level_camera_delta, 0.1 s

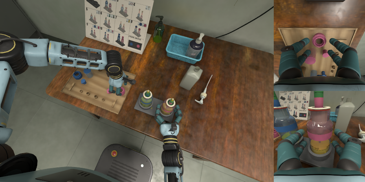R 153 637 195, 3 10 99, 100 1 -3, 73, tips 18 -45 131, 19 44 131, -19 44 131, -19 -44 131. L -87 643 313, 0 100 0, -37 0 -93, 50, tips 19 33 131, 19 -33 131, -19 -33 131, -19 32 131. Base. Camera 711, 1 91 41, 100 -1 0

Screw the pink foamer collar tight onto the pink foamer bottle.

R500500500500500500501t500500500i500499500m500499500r500500500 L501500500500500500501t500500500i500500500m500500500r500500500 B500500500
